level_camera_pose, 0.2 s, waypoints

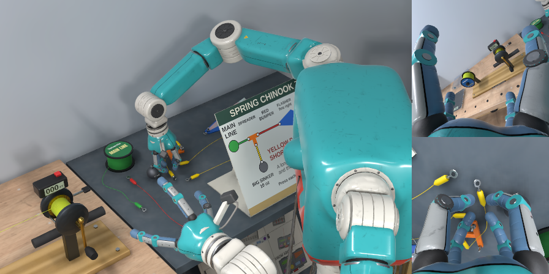R -139 1220 1608, 18 98 3, -80 13 59, 25, tips 0 -19 123, 20 0 123, 0 19 123, -20 0 123. L -89 827 941, -64 7 76, 76 -5 64, 126, tips 0 73 123, 73 0 123, 0 -73 123, -73 0 123. Base. Camera 1258, -1 57 82, 100 3 0
R465805652518598503420513559025t500500500i500500500m500500500r500500500 L478707485436507576576495564126t500500500i500500500m500500500r500500500 B500500500

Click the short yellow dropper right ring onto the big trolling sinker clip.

R465806652526596505419519556025i499500500r501500500 L478707485436507576576496564126
